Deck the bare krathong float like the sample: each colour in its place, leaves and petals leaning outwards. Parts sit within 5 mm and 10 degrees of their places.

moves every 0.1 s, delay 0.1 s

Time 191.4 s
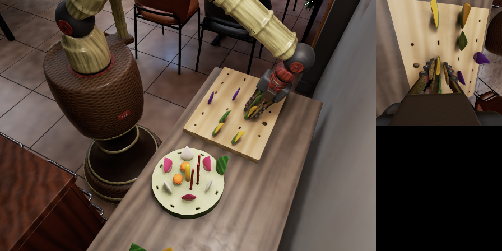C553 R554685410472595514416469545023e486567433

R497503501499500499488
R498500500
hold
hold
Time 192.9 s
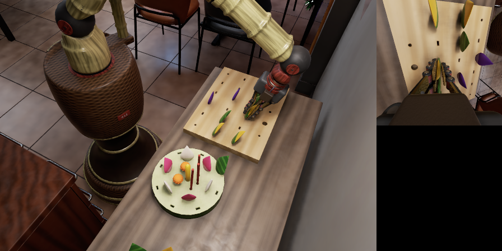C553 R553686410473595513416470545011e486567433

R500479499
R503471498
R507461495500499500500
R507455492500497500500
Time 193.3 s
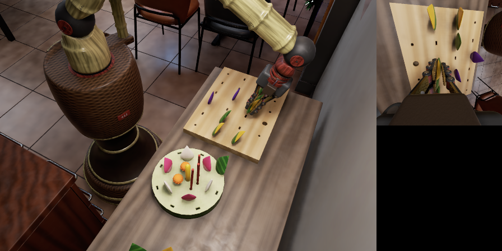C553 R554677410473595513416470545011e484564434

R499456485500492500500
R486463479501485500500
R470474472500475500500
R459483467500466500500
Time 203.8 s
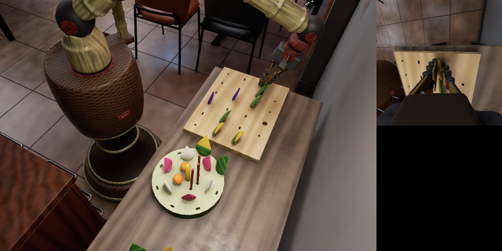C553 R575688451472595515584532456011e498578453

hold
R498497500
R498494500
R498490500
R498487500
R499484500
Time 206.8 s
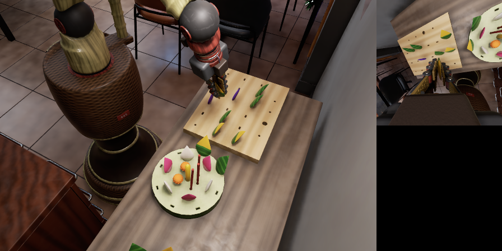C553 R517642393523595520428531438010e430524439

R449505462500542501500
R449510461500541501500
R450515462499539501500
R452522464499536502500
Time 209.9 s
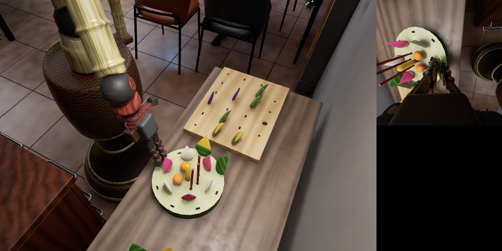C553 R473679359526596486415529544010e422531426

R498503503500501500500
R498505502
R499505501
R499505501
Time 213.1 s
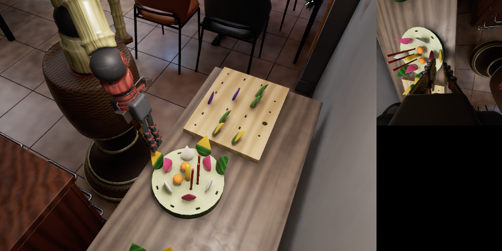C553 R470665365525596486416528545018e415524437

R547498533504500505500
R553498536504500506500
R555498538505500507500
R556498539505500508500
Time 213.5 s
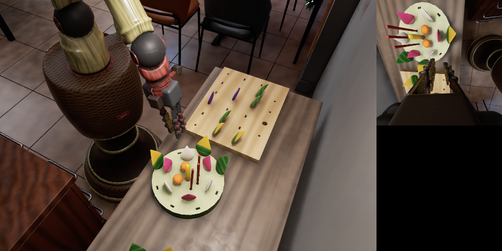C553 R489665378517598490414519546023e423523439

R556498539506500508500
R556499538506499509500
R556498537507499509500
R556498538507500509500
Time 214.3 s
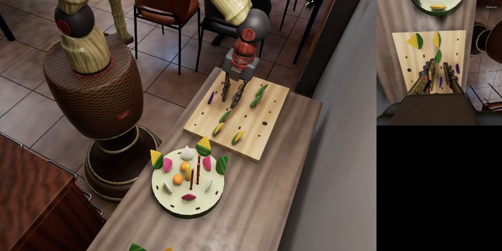C553 R535664408489599504412488547023e458536440

R555499538506500508500
R554499537506500507500
R553498536505500506500
R548499533504500505500
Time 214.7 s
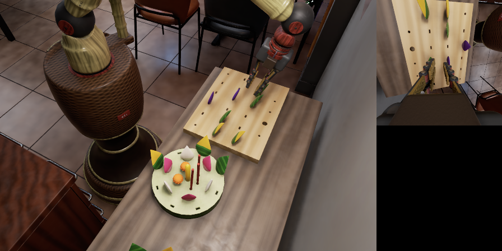C553 R558665423477597511415475546023e478550442

R539501528503500503500
R527505521503500501500
R514507513502500500500
R504509507
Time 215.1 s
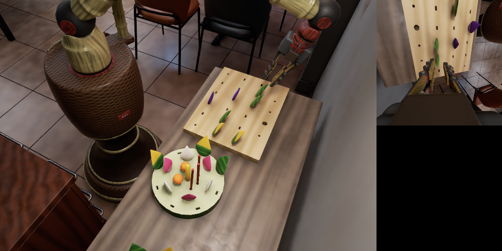C553 R573666434472595514416469545023e492566445

R498507503
R497503501
hold
hold
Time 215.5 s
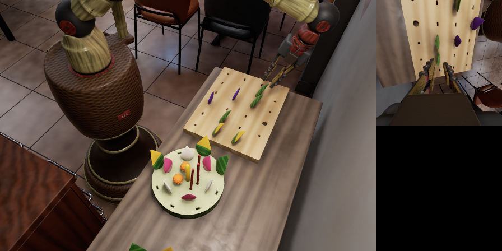C553 R573669435472595514416469544023e493568446

hold
hold
hold
R498498499
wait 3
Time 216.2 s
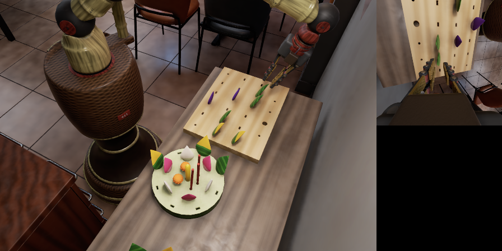C553 R573669435473595514416469544023e493568446

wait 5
R496502502
R495509503
R492518504
R491525505
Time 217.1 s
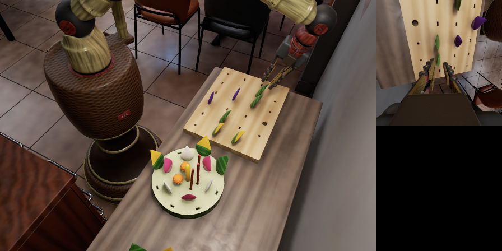C553 R572672435473595514416469544023e493568446

R489529506
R490529505
R491523504499501500500
R493516503
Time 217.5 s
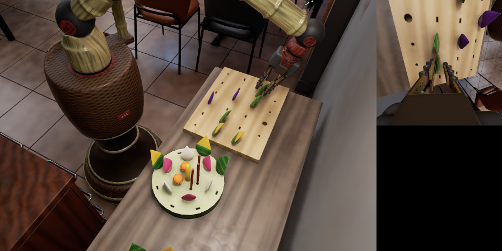C553 R569684437472595514416469544023e494570446

R495508502500500500500
R497504501500500500487
hold
hold
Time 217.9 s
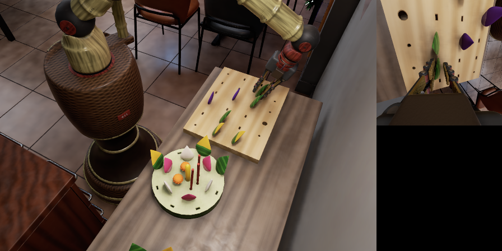C553 R567688438472595514417469545023e494572446

hold
hold
hold
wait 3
R498494500
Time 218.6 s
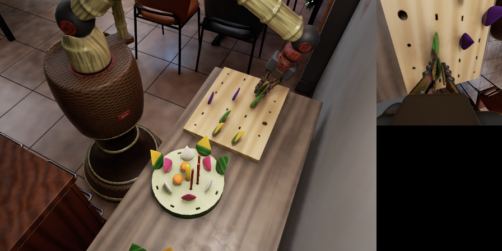C553 R567688438472595514417469545011e495572447

R498490500
R498487500
R499485500
R501479499
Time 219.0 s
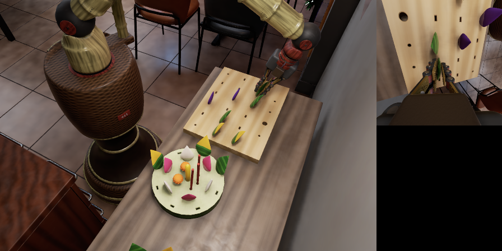C553 R567685438472595514417469545010e494570447

R504470498500499500500
R506460495500498500500
R506454491500496500500
R497455484500492500500
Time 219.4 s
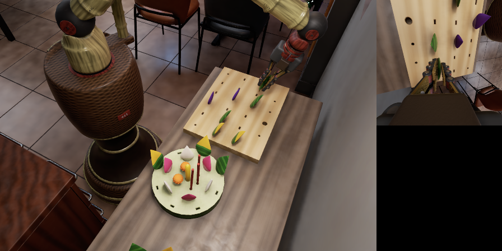C553 R569675437472595514416469544010e492567447

R484463477500487500500
R466475469500479500500
R454485464500471500500
R447492462500463500500
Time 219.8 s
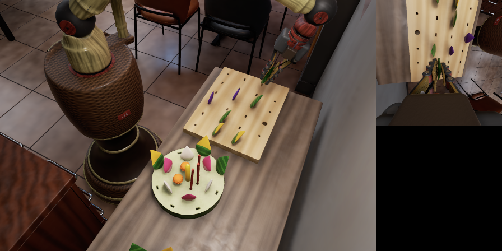C553 R565661428471595509409469529010e487559445

R446496462500459500500
R448499464499457500500
R450499466499457500500
R453499467499457500500
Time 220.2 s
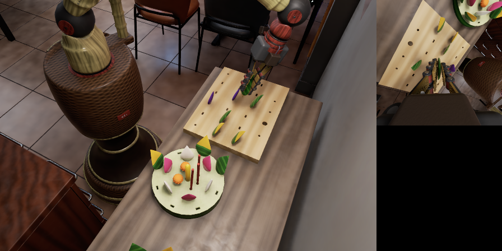C553 R544659413471595493407470478010e473545444

R454498467500458500500
R454499467500458501500
R453499467499457501500
R452499467499457500500
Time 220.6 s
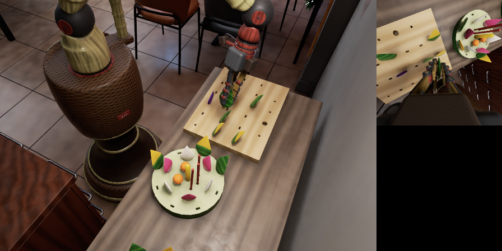C553 R526659400480596479434471431010e457534445

R451499466500458500500
R448502464500458500500
R448508463499460500500
R451517466499465501500
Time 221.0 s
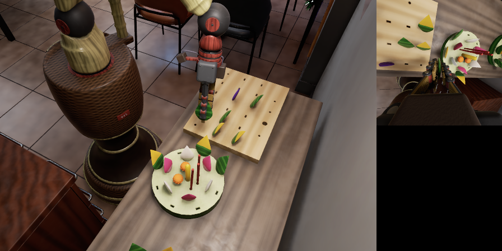C553 R507660386496596471484471406010e438526444

R458525471499472501500
R471532479500481501500
R482533487500489500500
R491528494499495500500
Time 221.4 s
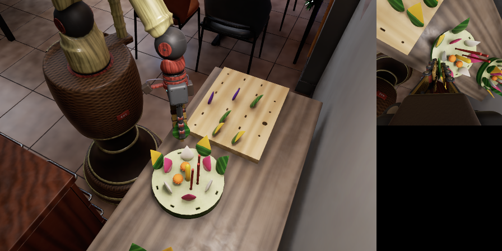C553 R490669374507596472522471407010e431525439

R495519498499497500500
R498510501
R498505501
R499502500
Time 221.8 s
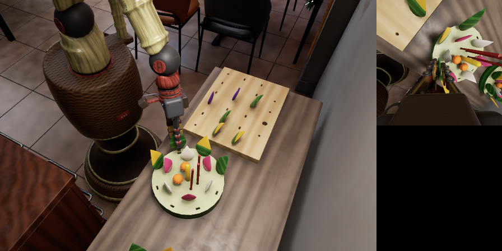C553 R488678373509596472528471408010e434528435

hold
hold
hold
hold
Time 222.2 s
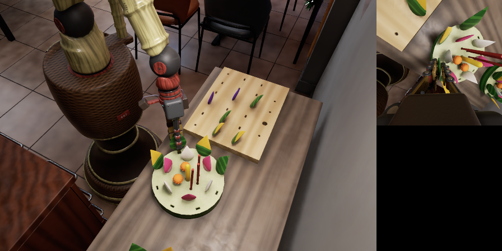C553 R488679373509596472528471408010e434529434

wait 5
R499501501499500500500
R499503501
R499504501
R499504500
R499505500
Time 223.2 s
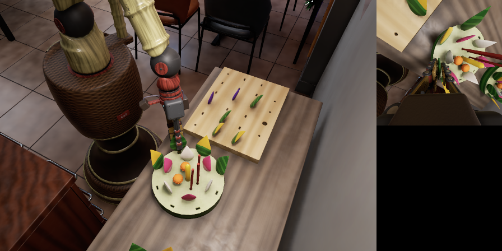C553 R489680373509595471528470409010e435530434

R498505500
R498505500
R498505500
R499505500
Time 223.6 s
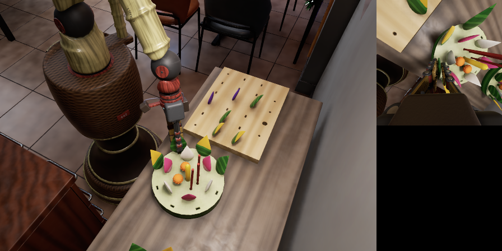C553 R488683373509595471528470409010e436531433

R499504500
R499504500
hold
hold
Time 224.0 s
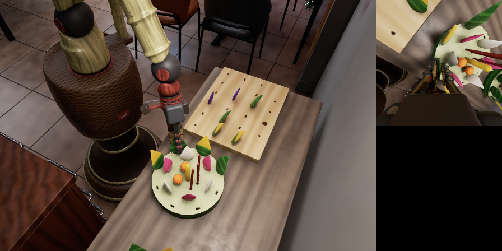C553 R489686373509595471528470409010e437533432

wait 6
R499499500500500500508
hold
hold
hold
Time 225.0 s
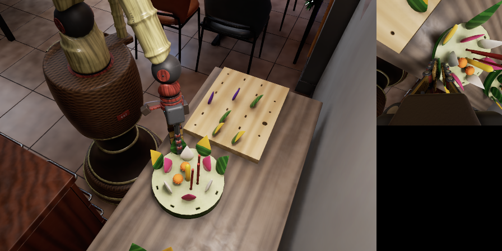C553 R489686373508595471528470409011e438533432

hold
hold
R498497501
R498493502
R498488504
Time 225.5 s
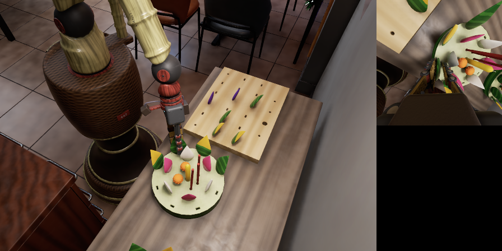C553 R489686373508595471528470409018e438533432

R497480506
R496474508
R496469509
R497467510
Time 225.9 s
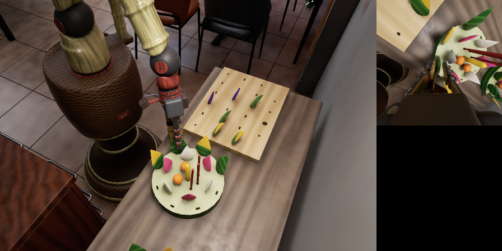C553 R488679375509595471528470409018e434529436

R499469511501499500500
R504474512502497501505
R516482514505493502500
R530488517509489504500
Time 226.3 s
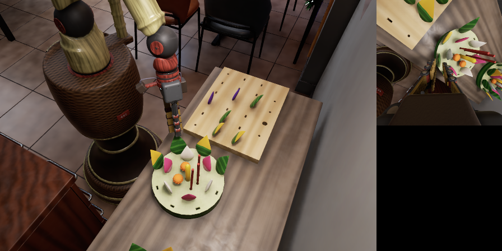C553 R488667379509596472529470409018e427523443

R543495521514481507500
R552498525518475509500
R555499527521470512500
R555499527520469514500
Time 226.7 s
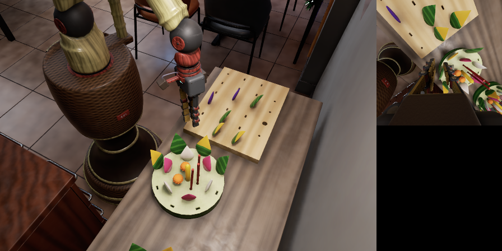C553 R503665387504599489552489415023e436525439

R553499526518470515500
R550500525515474515500
R542501522510481512500
R531504518506487508500
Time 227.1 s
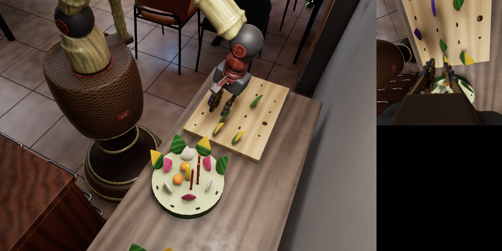C553 R525665397483598512579521443023e460538432

R517507511503493504500
R506509506502496501500
R499508503
R498504501
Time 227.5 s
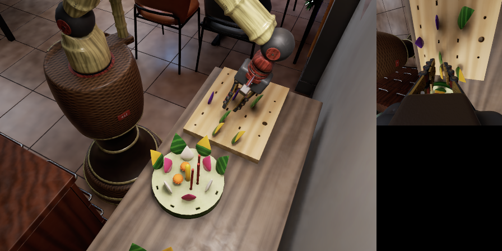C553 R534668403473595514584531455023e471547432

R498501500500500500500
hold
hold
hold
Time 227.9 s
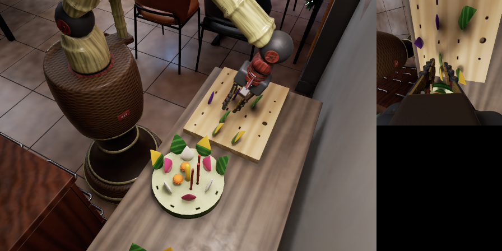C553 R534669403473595515584531455023e471547431

hold
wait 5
R498503501
R496509502
R493519504
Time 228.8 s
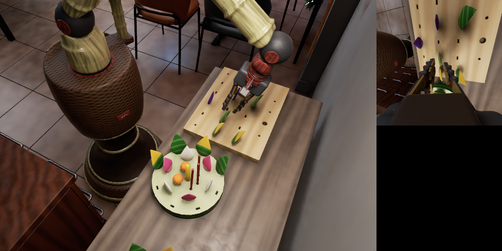C553 R534670403473595515584531455023e471547431

R492525505
R490529505
R490528504500500500500
R491522503
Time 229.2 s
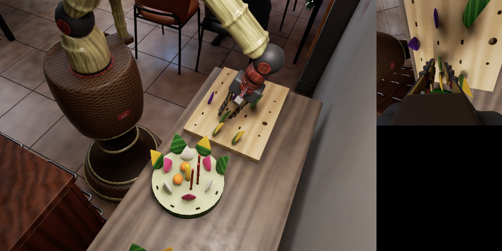C553 R531681405472595515584531455023e473550431

R494515503
R496509502
R497504502500500500487
hold
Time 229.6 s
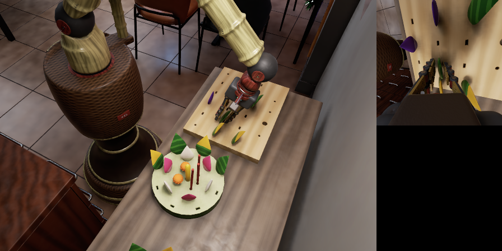C553 R529688406472595515584531455023e475553430

R498499500
hold
hold
hold
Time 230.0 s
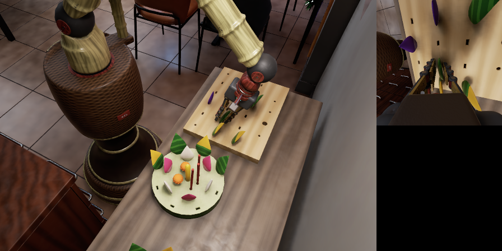C553 R529688406472595515584532455017e475553430

hold
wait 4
R499494500
R499491500
R499487500
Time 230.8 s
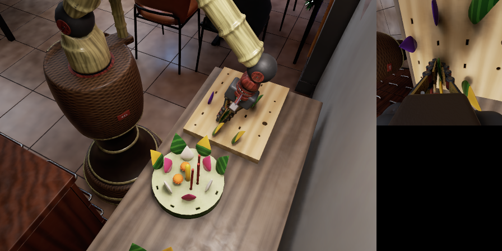C553 R529688406472595515584532455011e475553430

R498485501
R500479499
R503472498
R508461494
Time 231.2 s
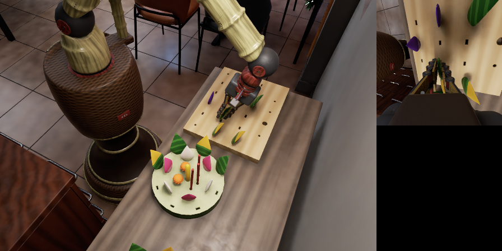C553 R529682406472595515584531455011e473550431

R510453490500501500500
R507451480500503500500
R501457470500505500500
R492467457500509500500
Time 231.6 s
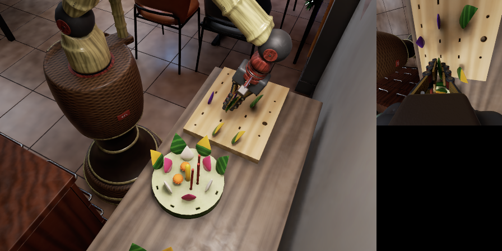C553 R533666402473595515583531454011e469546431

R484477447500513500500
R478486440500516500500
R475493438500518500500
R473498438500519500500
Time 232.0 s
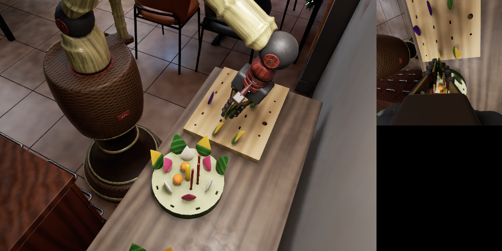C553 R529656382476595519575531441011e465545422

R473498438499520500500
R473498437499520500500
R473498438499520499500
R473499438499519499500
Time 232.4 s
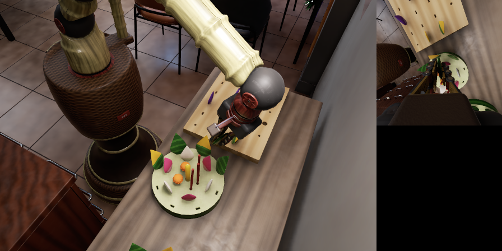C553 R519655356482595525556531423011e460550408

R474500438498517500500
R475506442498515500500
R478515450499512500500
R484526465499508500500
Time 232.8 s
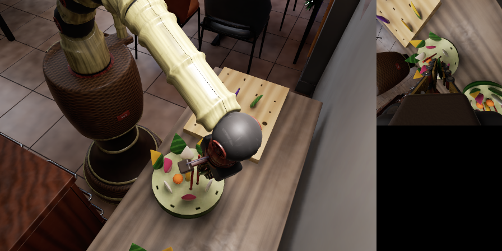C553 R509656332489595528536530411011e454559393

R490535479499505500500
R496540492
R499537499
R501528502
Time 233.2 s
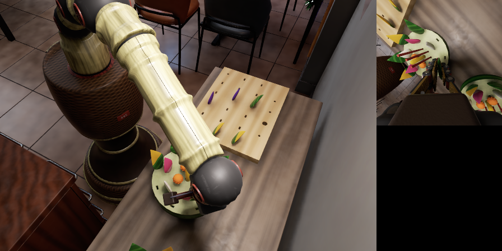C553 R504669321491595529527530409011e454569385

R500519502
R499510501
R499505501
R499501501
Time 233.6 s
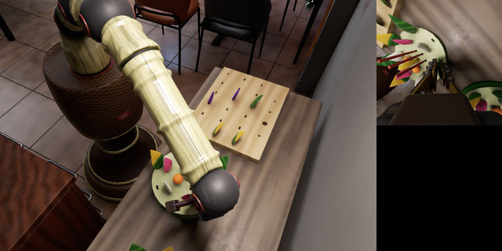C553 R504679321491596528528530409011e455573383

hold
hold
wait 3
R500498502
hold
